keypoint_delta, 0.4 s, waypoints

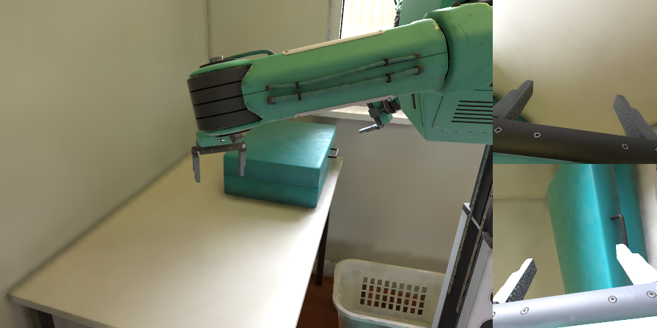R 415 393 1371, -65 49 58, 49 85 -18, 110. L -69 422 913, -1 100 6, -94 1 -34, 110. Base. Camera 1443, 0 40 92, 100 -1 0

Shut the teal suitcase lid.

R500499499501500500501500500 L496469404503501570517497455 B500500500
